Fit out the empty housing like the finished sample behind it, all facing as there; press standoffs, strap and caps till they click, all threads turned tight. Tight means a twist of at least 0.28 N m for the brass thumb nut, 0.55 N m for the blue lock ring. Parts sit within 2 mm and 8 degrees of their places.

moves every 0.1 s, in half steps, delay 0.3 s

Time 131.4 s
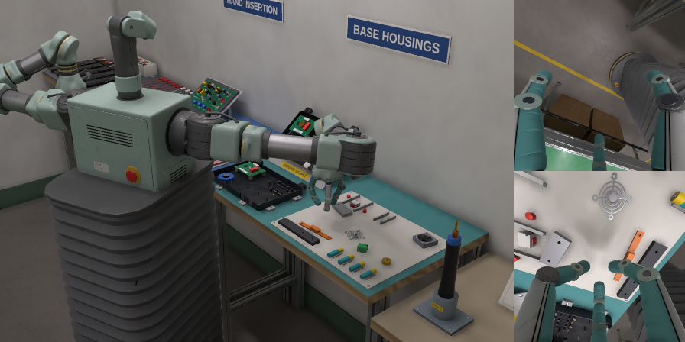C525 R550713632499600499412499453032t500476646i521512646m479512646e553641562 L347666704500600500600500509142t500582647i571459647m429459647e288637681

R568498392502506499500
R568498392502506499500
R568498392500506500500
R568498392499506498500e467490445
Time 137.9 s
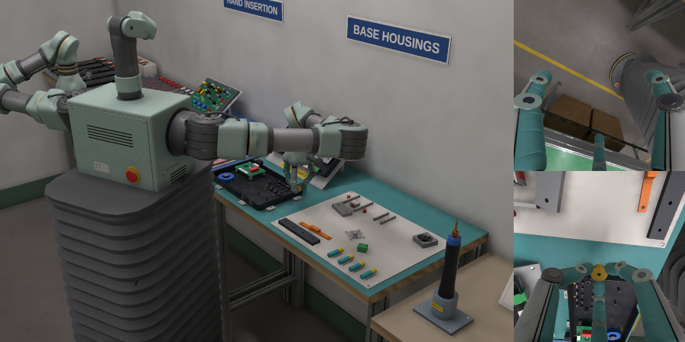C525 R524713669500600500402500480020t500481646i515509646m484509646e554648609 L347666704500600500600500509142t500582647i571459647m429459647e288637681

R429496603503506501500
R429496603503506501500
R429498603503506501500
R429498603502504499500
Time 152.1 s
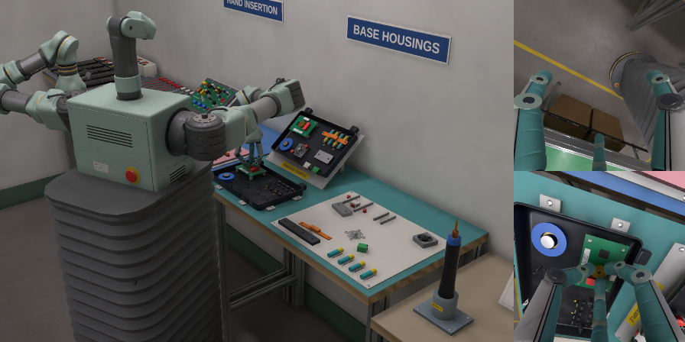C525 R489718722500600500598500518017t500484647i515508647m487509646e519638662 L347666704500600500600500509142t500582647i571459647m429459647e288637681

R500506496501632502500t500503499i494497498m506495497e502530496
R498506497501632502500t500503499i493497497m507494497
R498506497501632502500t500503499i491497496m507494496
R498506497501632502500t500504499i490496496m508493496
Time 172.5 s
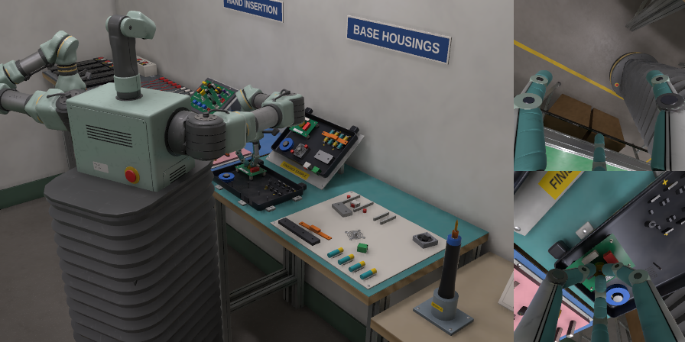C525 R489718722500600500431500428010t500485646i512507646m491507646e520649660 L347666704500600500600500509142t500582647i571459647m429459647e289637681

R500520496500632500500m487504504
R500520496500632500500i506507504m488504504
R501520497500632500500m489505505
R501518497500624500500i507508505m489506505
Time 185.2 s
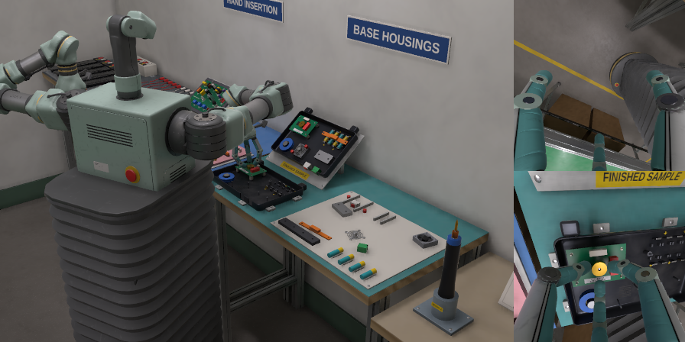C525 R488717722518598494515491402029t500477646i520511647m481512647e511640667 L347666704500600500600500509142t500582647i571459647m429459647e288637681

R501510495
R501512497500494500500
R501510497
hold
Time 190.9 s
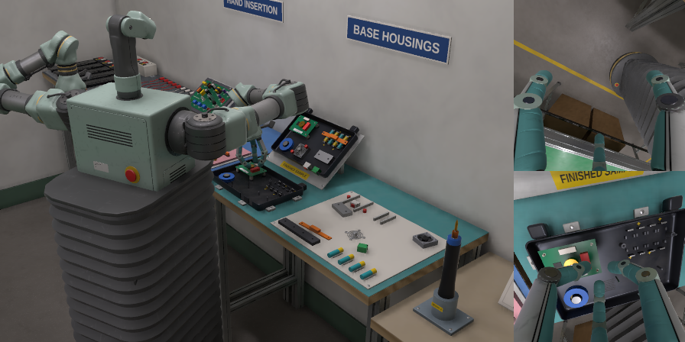C525 R495713706515599492488494401029t500477646i519512646m481511647e527638655 L347666704500600500600500509142t500582647i571459647m429459647e288637681

R546498386504522502500
R547500383504524502500
R548500382504524502500
R548500382507524503500
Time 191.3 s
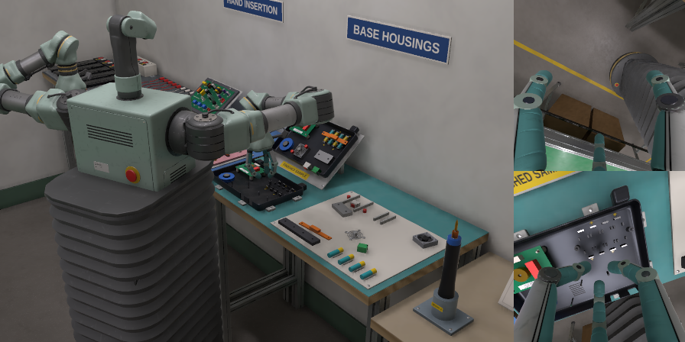C525 R504713685513599494474497403029t500477646i519512646m481511647e542638638 L347666704500600500600500509142t500582647i571459647m429459647e288637681

R548498385507524503500
R548498385505526504500
R548498385504526502500
R548498385504526502500
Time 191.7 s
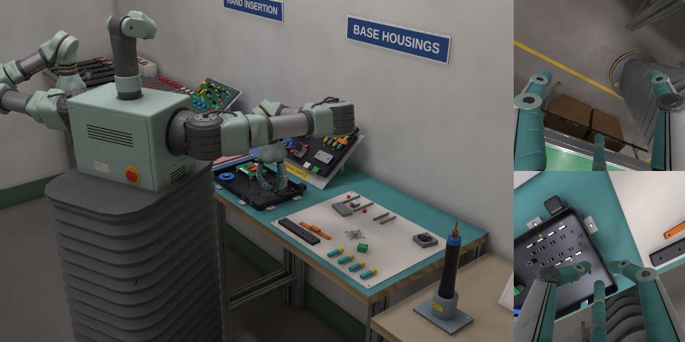C525 R514713661510599497458501409029t500477646i519512646m481511647e553640615 L347666704500600500600500509142t500582647i571459647m429459647e288637681

R548500385504524502500
R548500385505524504500
R548500385505524504500
R548498385504524502500
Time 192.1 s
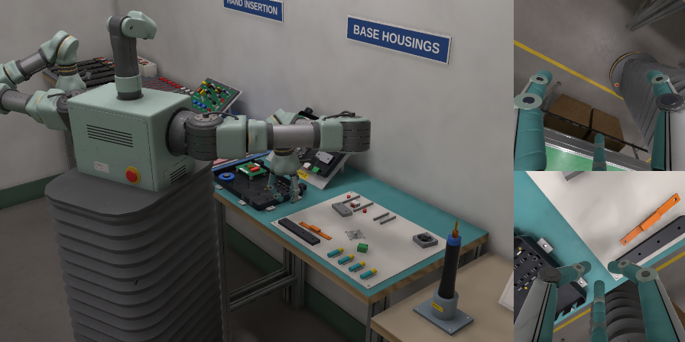C525 R521713643508600498445503417029t500477646i519512646m481511647e557641588 L347666704500600500600500509142t500582647i571459647m429459647e288637681

R548498385504524502500
R548498385504522502500
R548498385504522502500
R546498386504520502500e419492365
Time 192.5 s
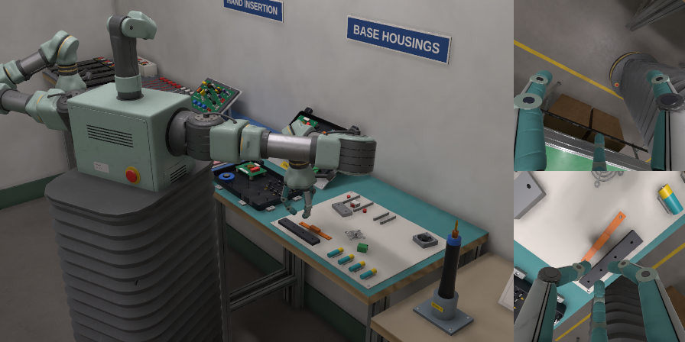C525 R530713621506600500433504426029t500477646i519512646m481511647e551640557 L347665704500600500600500509142t500582647i571459647m429459647e288637681

R545500389504518502500e415496381
R540510399501514502500e423498404
R534520417501512502500
R522528447500508500500
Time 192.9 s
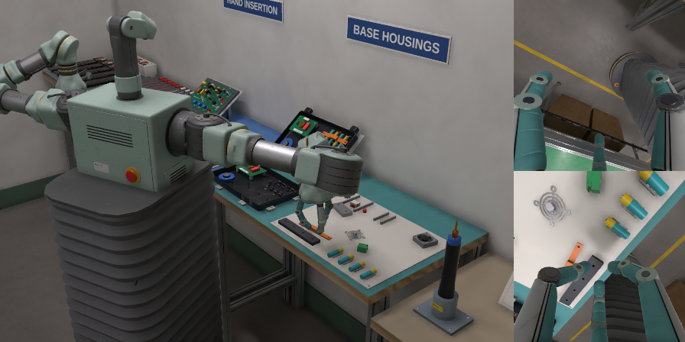C525 R539713600504600502423504436029t500477646i519512646m481511647e537638530 L347666704500600500600500509142t500582647i571459647m429459647e288637681

R511528475500506500500
R502520492
hold
R499500498
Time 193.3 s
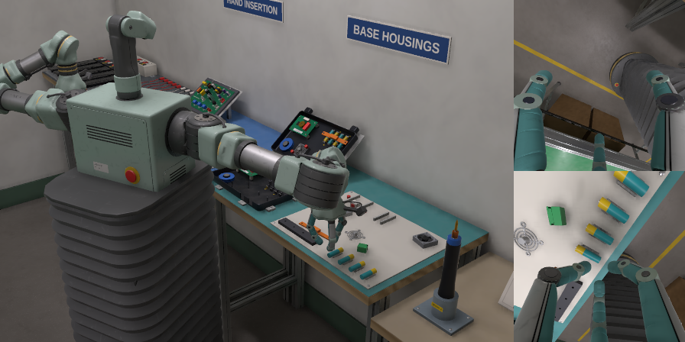C525 R544718589503600503419504441029t500477646i519512646m481511647e529638522 L347665704500600500600500509142t500582647i571459647m429459647e289637681

hold
hold
hold
hold
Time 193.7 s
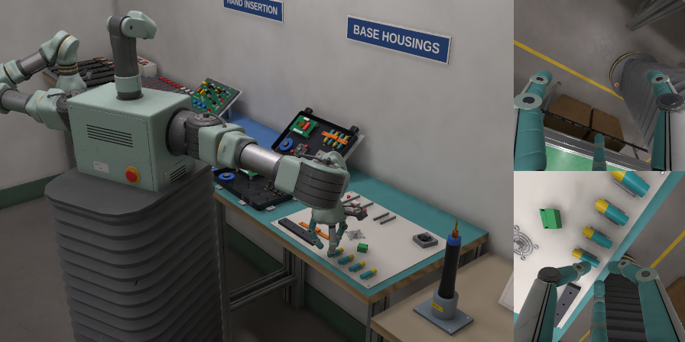C525 R544719589503600502419504441029t500477646i519512646m481511647e529638522 L347666704500600500600500509142t500582647i571459647m429459647e289637681

R498498501
hold
hold
R497496499
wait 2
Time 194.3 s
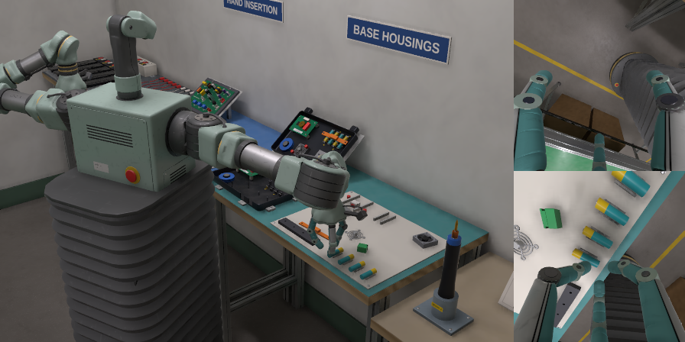C525 R544719589503600502419504441029t500477646i519512646m481511647e529638522 L347665704500600500600500509142t500582647i571459647m429459647e288637681

Rt500498499i499499500m502499500
Rt500495501
hold
Rt500495501i499499500m502499500
Rt500495501i499499500
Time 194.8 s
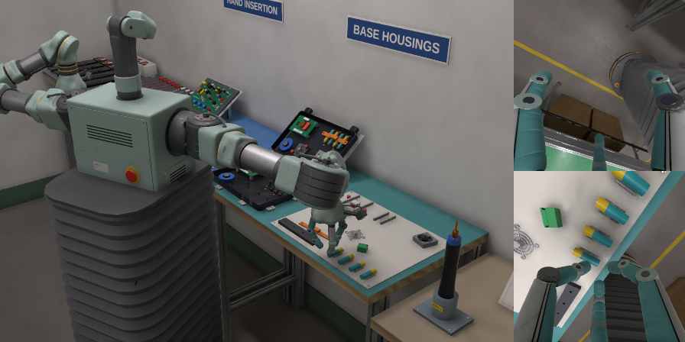C525 R544719589503600502419504441029t500474647i519511646m482510647e529638522 L347665704500600500600500509142t500582647i571459647m429459647e288637681

Rt500495501i499499500
Rt500495501i498499500m502499500
Rt500495501
Rt500495501
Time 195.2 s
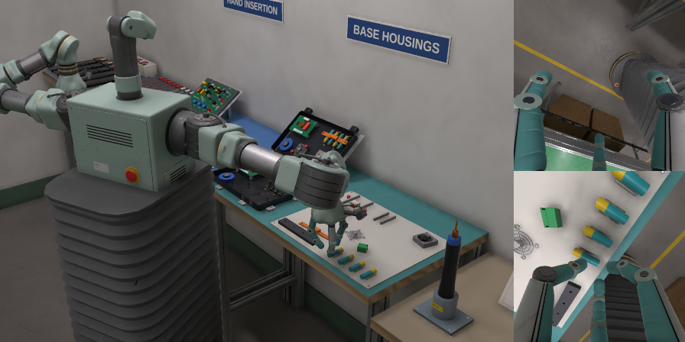C525 R544719589503600502419504441031t500469648i518510646m483509647e529638522 L347665704500600500600500509142t500582647i571459647m429459647e288637681

Rt500495500i498499500m502499500
Rt500495500
Rt500495500
Rt500495500i498499500m502499500
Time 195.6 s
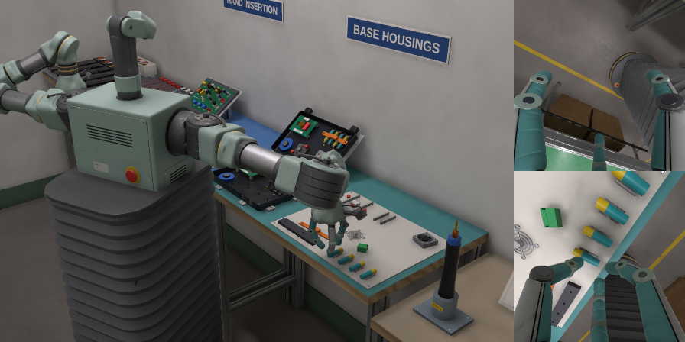C525 R544719589503600502419504441033t500463649i516509646m485509647e529638522 L347665704500600500600500509142t500582647i571459647m429459647e288637681

Rt500498499
Rt500495500
Rt500495500i498499500m502499500
Rt500495500
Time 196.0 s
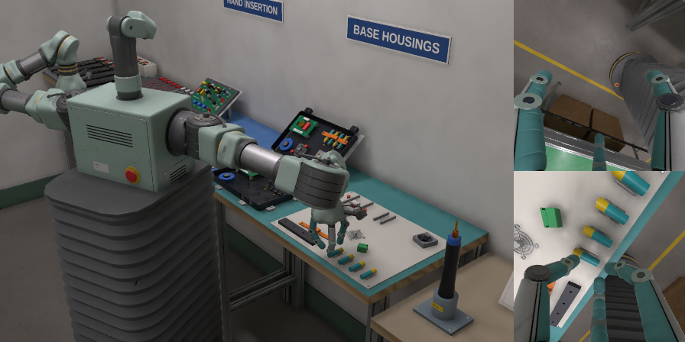C525 R544719589503600502419504441033t500457648i514508646m487507647e529638522 L347665704500600500600500509142t500582647i571459647m429459647e288637681

Rt500495500
Rt500495500i498499500m502499500
Rt500495500
Rt500495500
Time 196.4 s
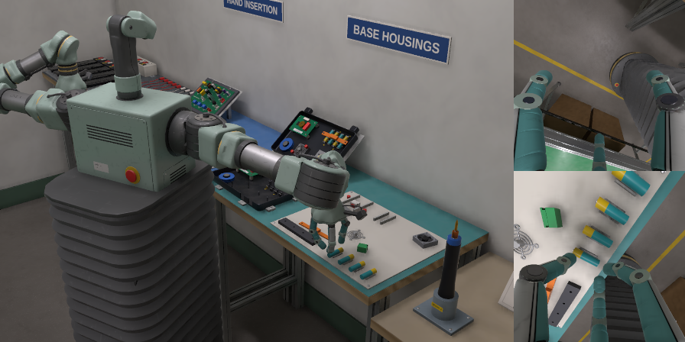C525 R544719589503600502419504441035t500452648i513507646m489507647e529638522 L347665704500600500600500509142t500582647i571459647m429459647e288637681

Rt500495500i498499500m502499500
Rt500495500
Rt500495499
Rt500495499i498499500m502499500
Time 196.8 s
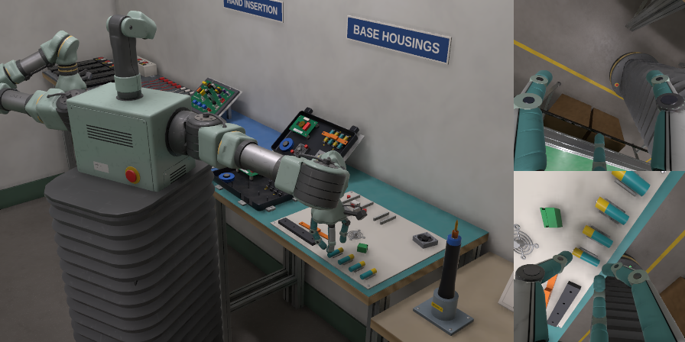C525 R544719589503600502419504441037t500444649i511506647m490505647e529638522 L347665704500600500600500509142t500582647i571459647m429459647e288637681

Rt500495499
Rt500495499
Rt500495499i498499500
Rt500496499
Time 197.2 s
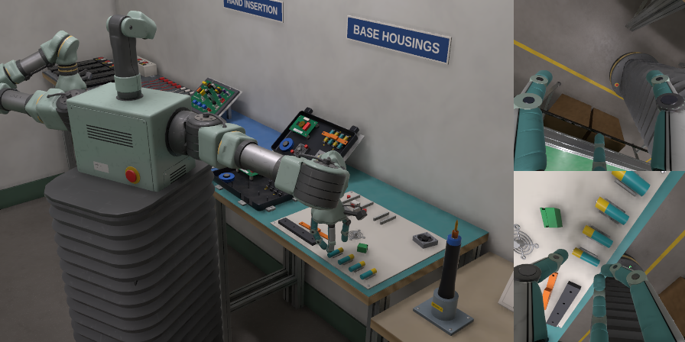C525 R544719589503600502419504441038t500438647i509505647m492504647e529638522 L347665704500600500600500509142t500582647i571459647m429459647e288637681

hold
Rt500498500
hold
hold
Rt500499500
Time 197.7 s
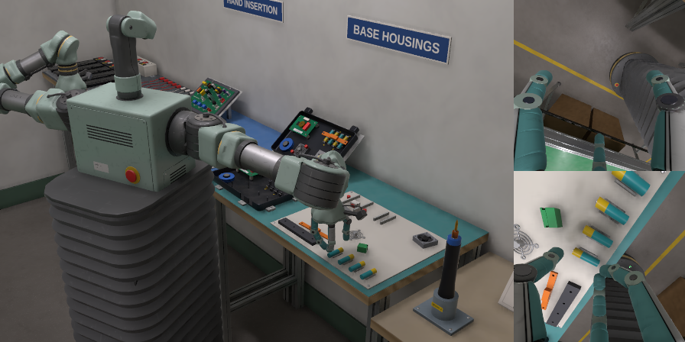C525 R544719589503600502419504441041t500432647i508504647m492504647e529638522 L347665704500600500600500509142t500582647i571459647m429459647e288637681

Rt500499500
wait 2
R499506498
R498514497
R496520498
R498522497
R499522498
R499520498
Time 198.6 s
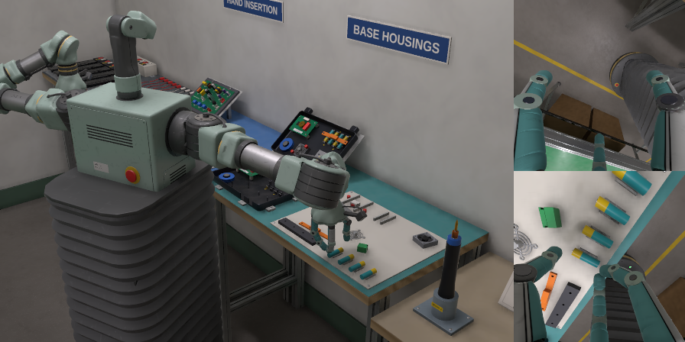C525 R543722589503600502419504441041t500432647i508504647m492504647e530638522 L347665704500600500600500509142t500582647i571459647m429459647e288637681

hold
hold
hold
R499498498t500506501
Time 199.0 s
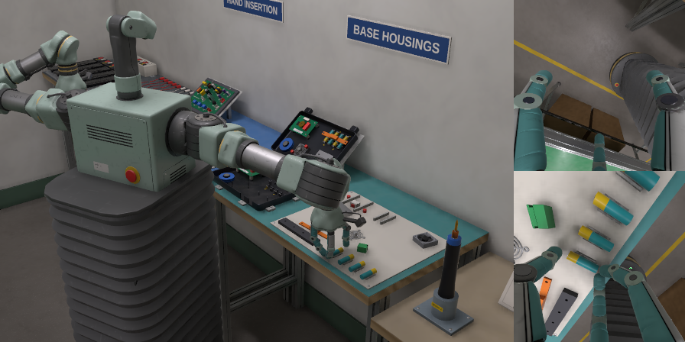C525 R543726589503600502419504441041t500432647i508504647m492504647e531639524 L347665704500600500600500509142t500582647i571459647m429459647e288637681

hold
Rt500506501
Rt500506501
Rt500506501
Rt500506501
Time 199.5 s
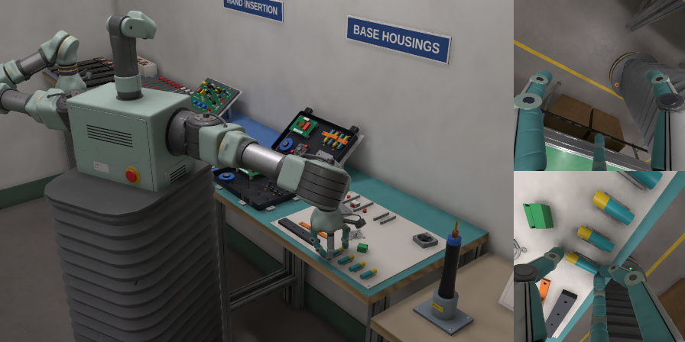C525 R543726589503600502419504441038t500437647i508504647m492504647e531639524 L347665704500600500600500509142t500582647i571459647m429459647e288637681

Rt500506500m501499499
Rt500506500i498498499
Rm502498499
Ri499497499m502497498
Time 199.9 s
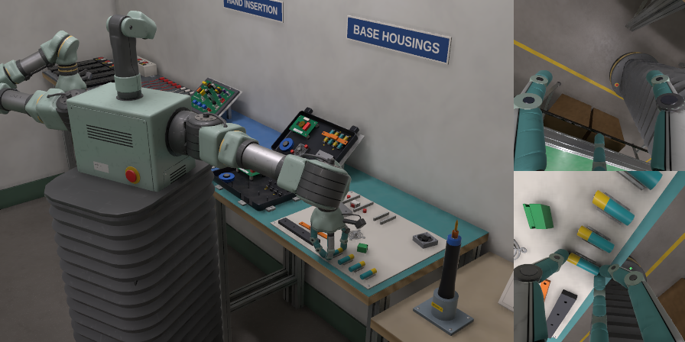C525 R543726589503600502419504441034t500443648i508505647m492505647e531639524 L347666704500600500600500509142t500582647i571459647m429459647e288637681

Ri499496499m502496498
hold
hold
R500488500
R500476500
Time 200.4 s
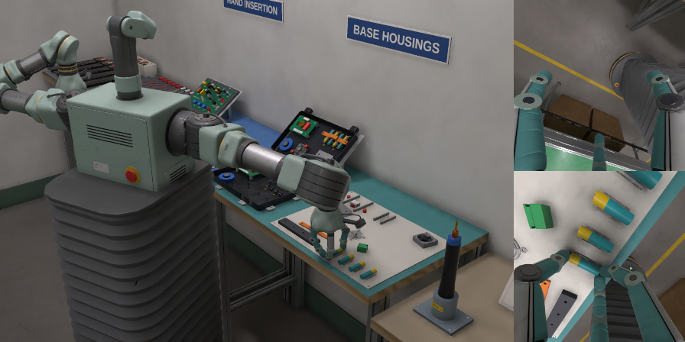C525 R543726589503600502419504441034t500443648i508505647m493505647e531639523 L347666704500600500600500509142t500582647i571459647m429459647e288637681

R498456504
R494444513e497498495
R484440540e518504517
R475448571
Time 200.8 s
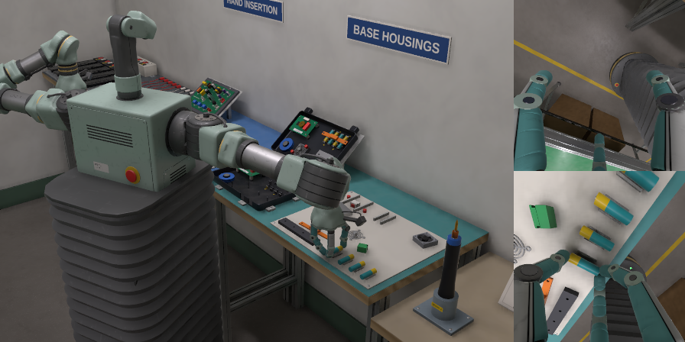C525 R543722589503600502419504441034t500443648i508505647m493505647e530638523 L347665704500600500600500509142t500582647i571459647m429459647e288637681

R467466597
R464484608
R462496611
R462498611
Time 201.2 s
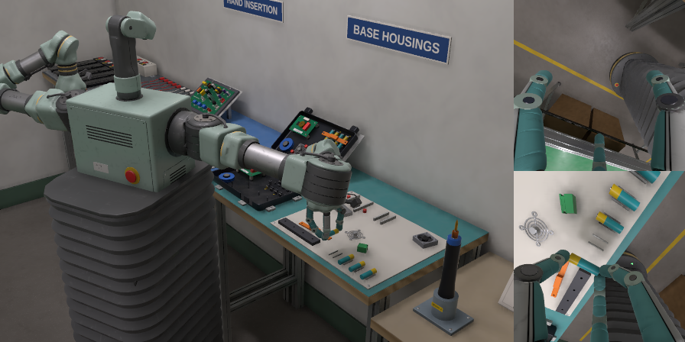C525 R540713600503600502419504441034t500443648i508505647m493505647e537639530 L347665704500600500600500509142t500582647i571459647m429459647e289637681

R460498613
R460496613501500502500
R460496613
R462498611e527500642
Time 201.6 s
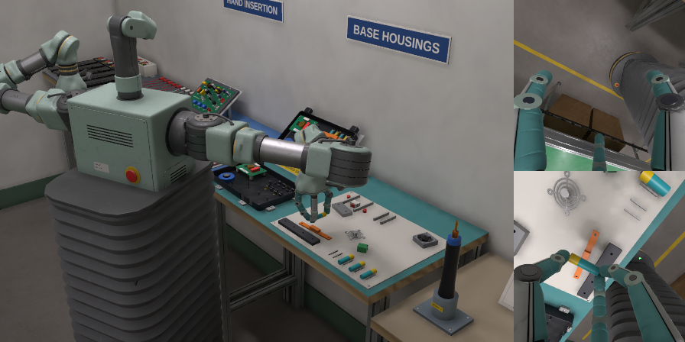C525 R532712624503600502419504441034t500443648i508505647m493505647e551639554 L347666704500600500600500509142t500582647i571459647m429459647e289637681

R462498611e516500642
R462496611e505502640
R462496611e495502636
R462498611
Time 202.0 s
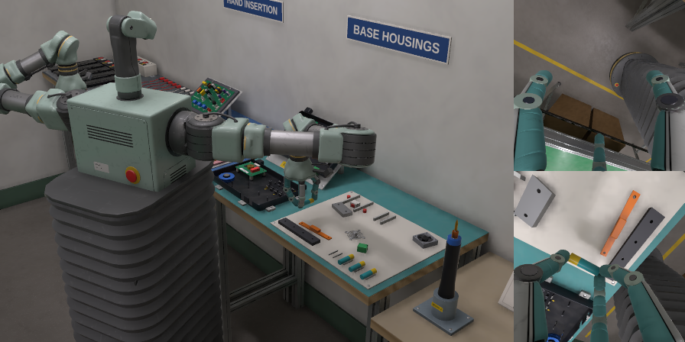C525 R526712643503600502419503441034t500443648i508505647m493505647e556640581 L347666704500600500600500509142t500582647i571459647m429459647e288637681

R461500610
R463504606
R468518591
R477532570
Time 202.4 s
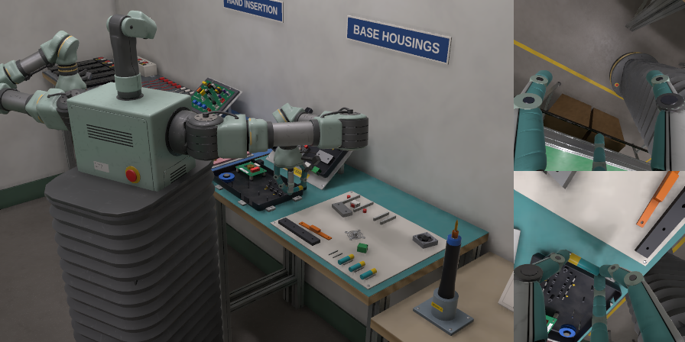C525 R518712667503600502419503441034t500443648i508505647m493505647e555640605 L347666704500600500600500509142t500582647i571459647m429459647e288637681

R486538539502502499500
R495534515
R501520502
hold
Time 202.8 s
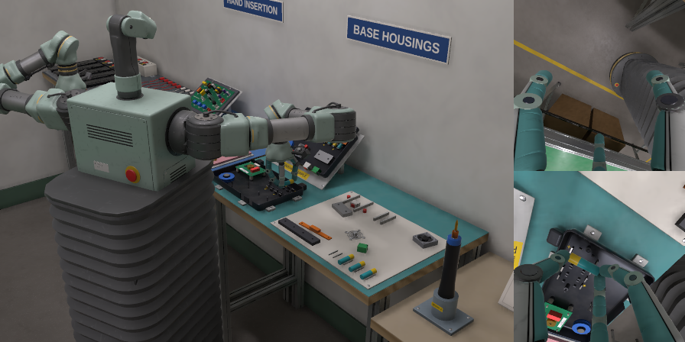C525 R514718679503600502419503441034t500443648i508504647m493505647e550644620 L347666704500600500600500509142t500582647i571459647m429459647e288637681

hold
hold
hold
hold
hold
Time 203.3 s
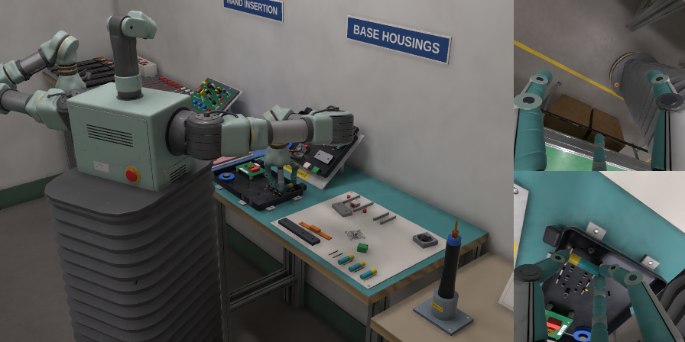C525 R514720680503600502419504442034t500443648i508504647m493505647e550646621 L347666704500600500600500509142t500582647i571459647m429459647e288637681

R501496495
hold
R501498497
hold
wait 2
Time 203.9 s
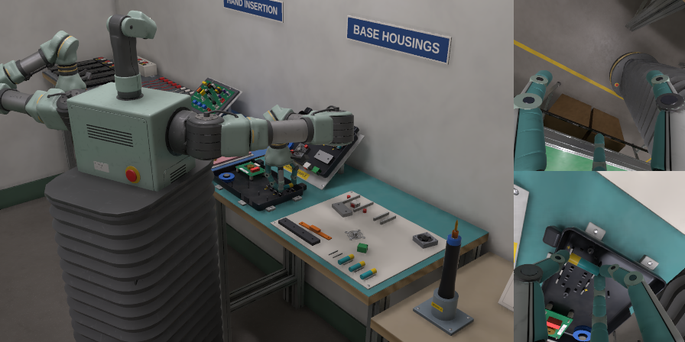C525 R514720679503600502419504442034t500443648i508504647m493505647e550646621 L347666704500600500600500509142t500582647i571459647m429459647e288637681

R501500497500498500500
R501506497
R501514497
R501516497
R501516497
R498510497
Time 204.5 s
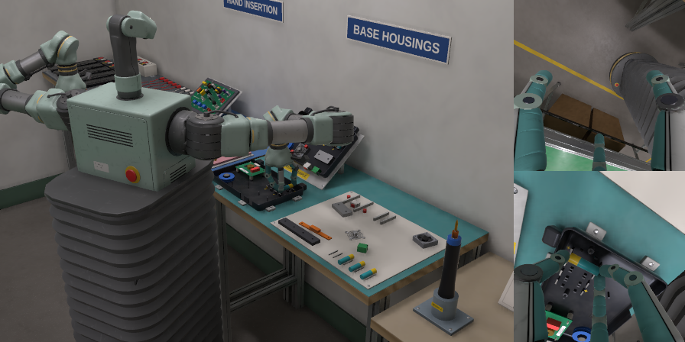C525 R514722679503600502419504441034t500443648i508504647m493505647e550647621 L347666704500600500600500509142t500582647i571459647m429459647e288637681

R497504495
hold
Rt500504500m501498499
Ri499499499
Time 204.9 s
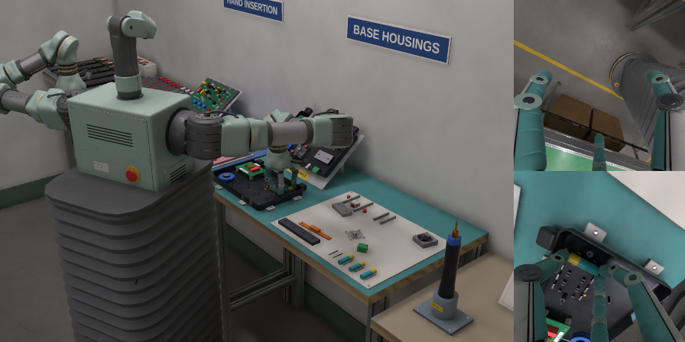C525 R514724679503600502419504441034t500442648i508504647m493504646e550648621 L347666704500600500600500509142t500582647i571459647m429459647e288637681

hold
Ri499499500
Rt500495499
hold
Rt500495499
Rt500496499m502499499
Rt500498500
hold
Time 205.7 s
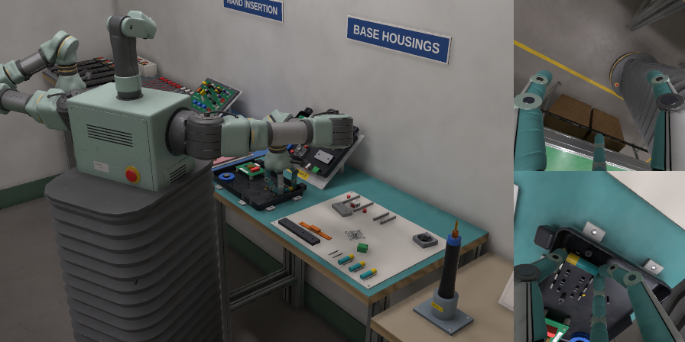C525 R513724679503600502419504441036t500438647i507503647m493503646e550648621 L347666704500600500600500509142t500582647i571459647m429459647e288637681

hold
hold
Rt500499500
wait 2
R499498498
hold
R498496497
R500492496m501499499
R501482497
R501470495t500502500
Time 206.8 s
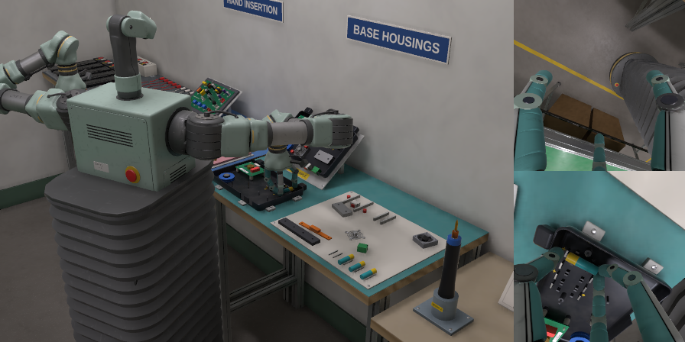C525 R513724679503600502419504441038t500434647i507503647m493503646e550648621 L347666704500600500600500509142t500582647i571459647m429459647e288637681

R505456485t500504500
R511448468
R523454437
R533468408t500501500
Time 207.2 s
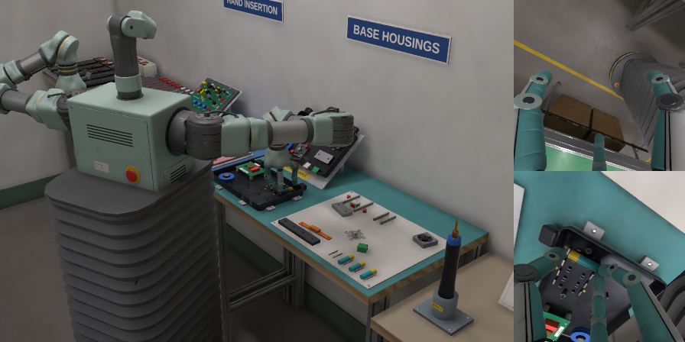C525 R513719678503600502419504441037t500436647i507503647m493502645e550645620 L347666704500600500600500509142t500582647i571459647m429459647e288637681

R541484386t500501500
R545494380
R545498380
R545498380
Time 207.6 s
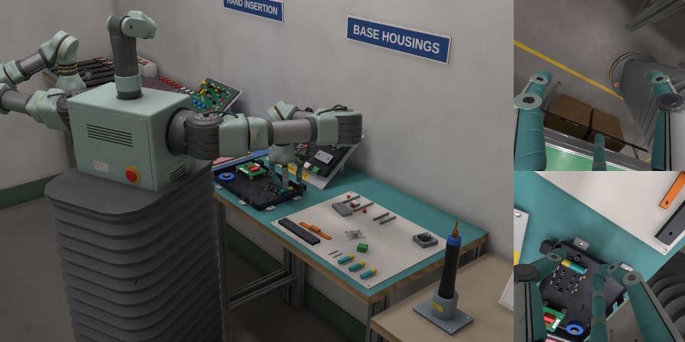C525 R520713661503600502419504441035t500438647i507503647m493502645e555641604 L347666704500600500600500509142t500582647i571459647m429459647e288637681

R545498380
R545500380
R543500381
R543498381
